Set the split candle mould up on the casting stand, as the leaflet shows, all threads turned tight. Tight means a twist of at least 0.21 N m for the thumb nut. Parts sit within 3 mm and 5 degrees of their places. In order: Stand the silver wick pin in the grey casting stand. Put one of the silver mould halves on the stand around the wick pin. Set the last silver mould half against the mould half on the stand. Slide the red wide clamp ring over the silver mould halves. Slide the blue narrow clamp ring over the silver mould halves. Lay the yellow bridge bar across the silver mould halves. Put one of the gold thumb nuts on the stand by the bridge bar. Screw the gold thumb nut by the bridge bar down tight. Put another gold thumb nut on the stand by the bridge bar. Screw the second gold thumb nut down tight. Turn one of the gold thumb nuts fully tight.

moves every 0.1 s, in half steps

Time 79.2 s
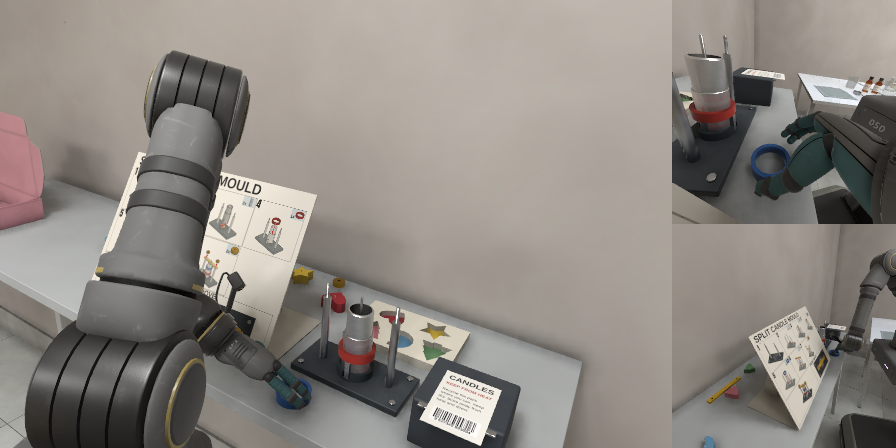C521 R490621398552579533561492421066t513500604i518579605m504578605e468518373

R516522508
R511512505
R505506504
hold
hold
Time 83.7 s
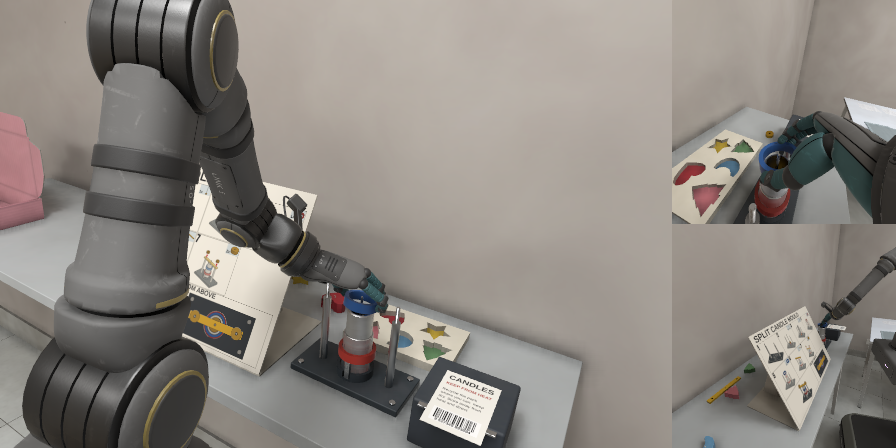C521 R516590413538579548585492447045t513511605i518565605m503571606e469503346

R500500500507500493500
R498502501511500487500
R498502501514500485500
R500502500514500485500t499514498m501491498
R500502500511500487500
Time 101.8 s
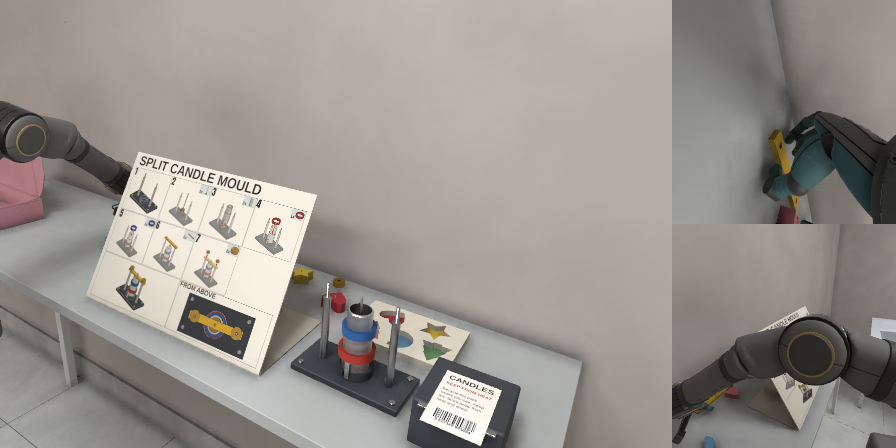C521 R414627539547584472551500586021t513516591i514563591m505536560e365548462

R513498491500502500500t500502500m500500503
R527496483500504500500t500502500
R539496475t500502500i500498500
R545498473t501504499i501496499m500500498
R540502474t501500500i500500501m500501500
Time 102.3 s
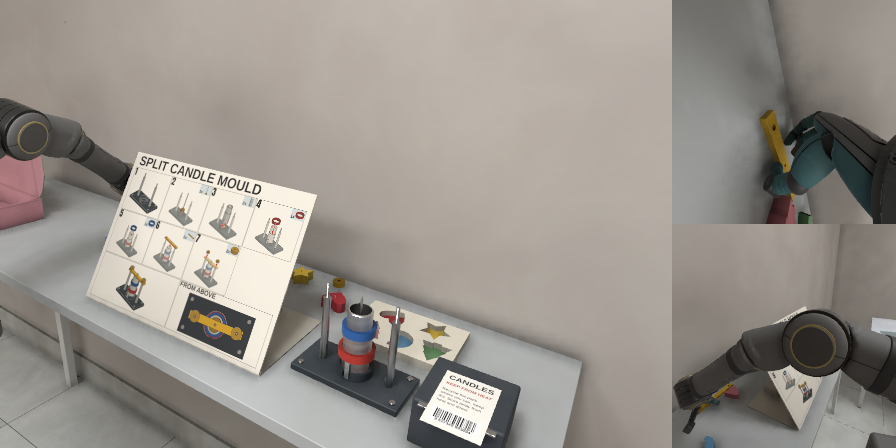C521 R420627535546584471552500585016t514519590i514559591m505536561e367546460

R534504478t500499500i500501500m500500501
R521502485m500500501
R510502493
Ri500501500
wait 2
Rt501505501i500496501
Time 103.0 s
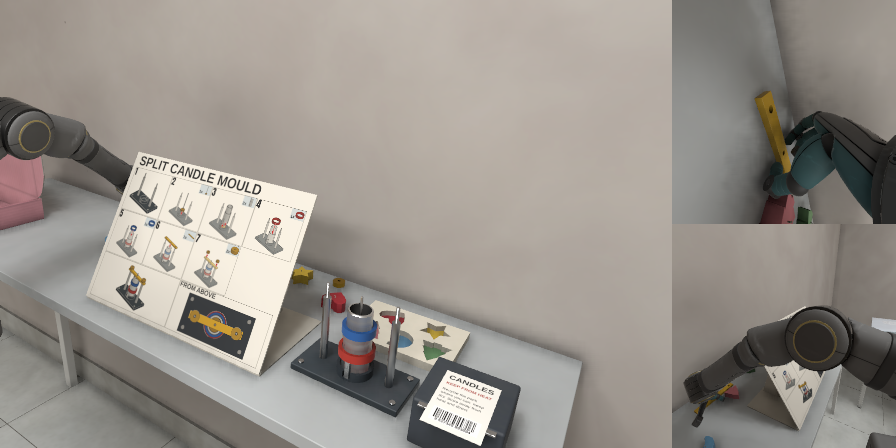C521 R424627533546584471552500585018t514518590i514560591m505536562e369545459

hold
Rt501504500i501496500
Rt501503500i501495500
Ri501495500
hold
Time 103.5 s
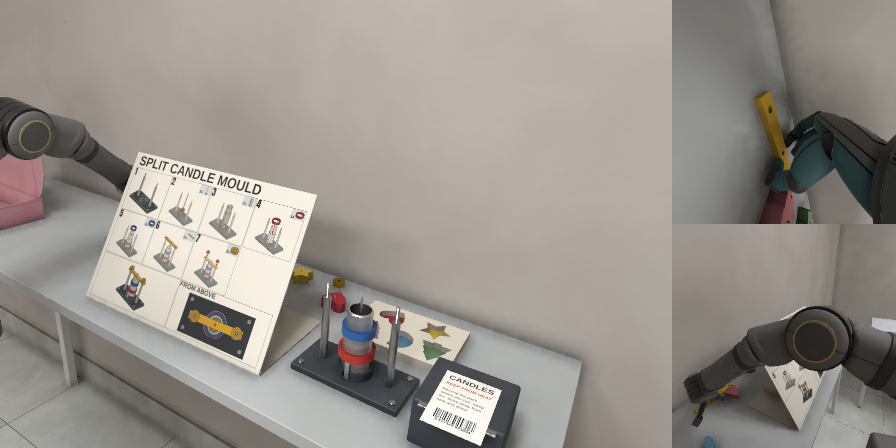C521 R424627533546584471552500585010t514523591i515554591m505536562e369545459

Rt500502500i500495500
Rt500503500i500495500
Rt500499500i500499500
Rt501502499i501498499m500500499
Rt501505497i501495497m500500497
Rt501507497i501494497
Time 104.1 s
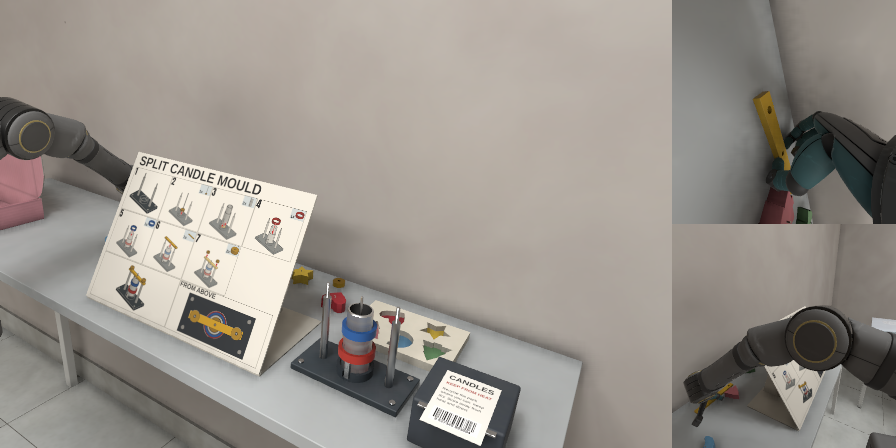C521 R424627533546584471552500585007t514524590i515551591m505536561e369545459

Rm500500497
Rt501507497i501492497m500500497
hold
Rm500500497
hold
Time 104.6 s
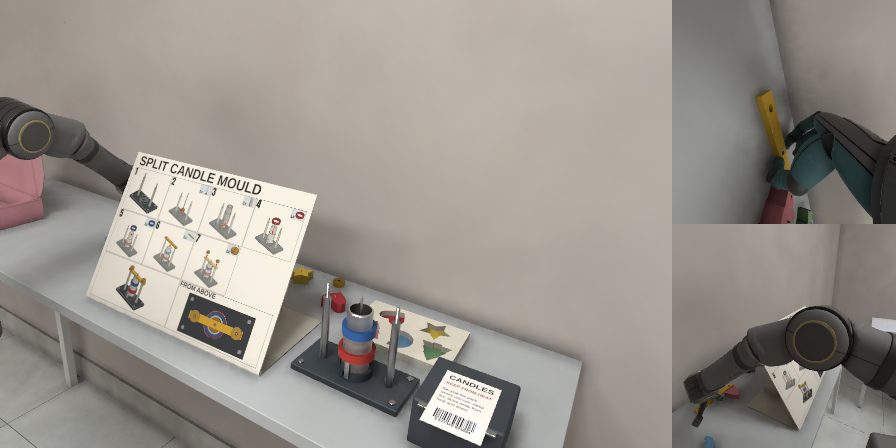C521 R424627533546584471552500585007t515525590i515551591m505536556e369545459

hold
R502494499m500500498
R502486499
R502472499t500506498i501493497m500501498
R500456500t500503499i501496498
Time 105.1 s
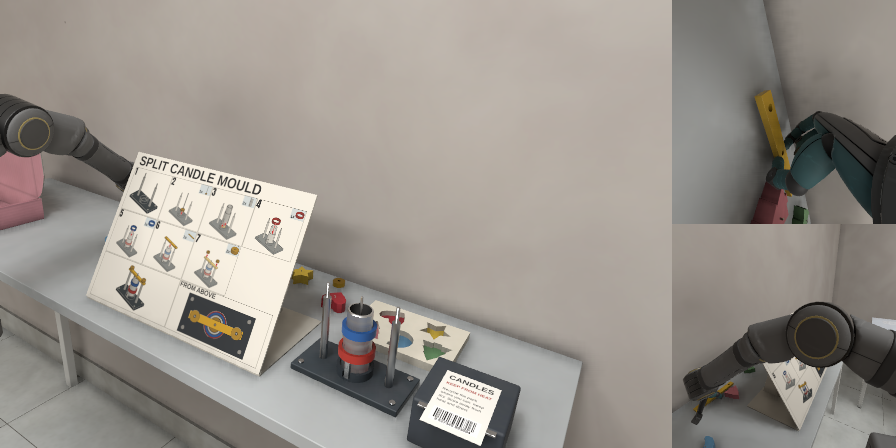C521 R424624533546584471552500585007t515525590i515551592m505537553e369544458

R501432502
R501408502m500500501
R500388500
R498378497
R493376490
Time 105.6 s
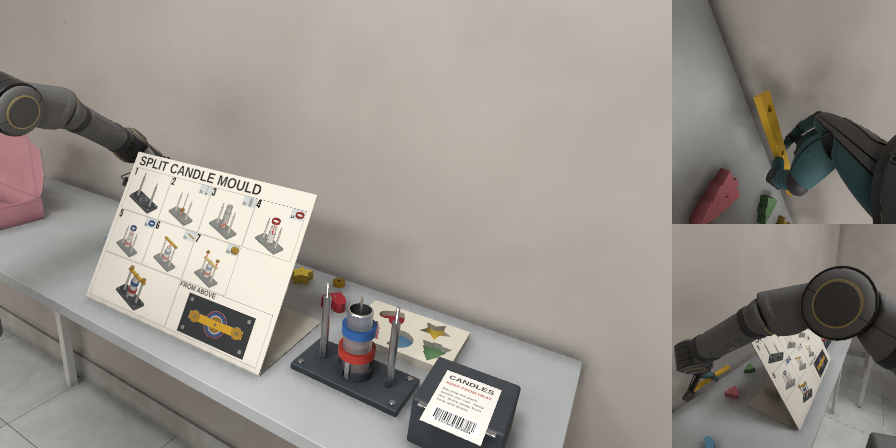C521 R424603533546584472552500585007t515525590i515551592m505537554e369534454

R489376481
R481378470
R475380461e472430451
R469386453
R466390448i501495498
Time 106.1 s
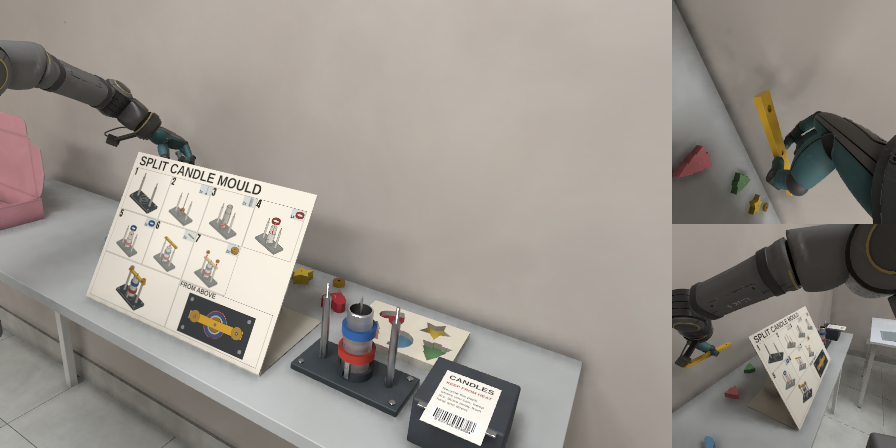C521 R419578525547584472552500585007t515525590i515551592m505537554e365519443

R461396442t500505498i501494497m500500499
R459400436
R456408431t500506497i501493496
R456414431t500507497i501492496
R461430442
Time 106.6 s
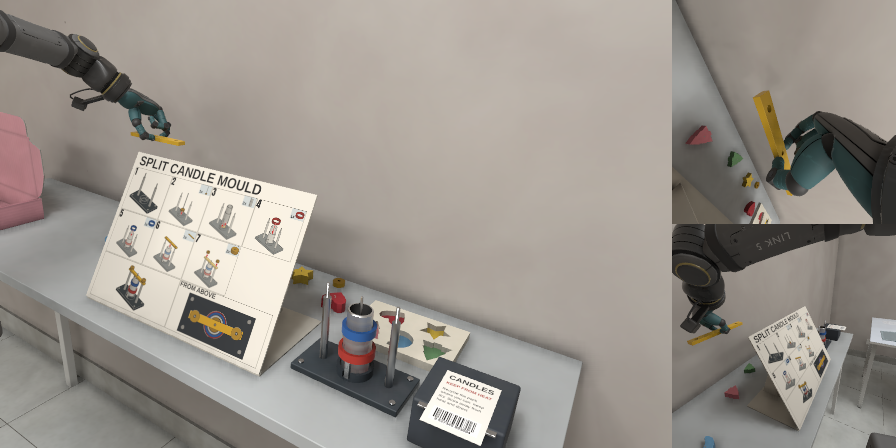C521 R409557511547584472552500585007t515525590i515551591m505537553e356506428

R469448453
R483472473m500501499
R494488487t500504498i501494497
Rt500502499i501496498
Rm500500501
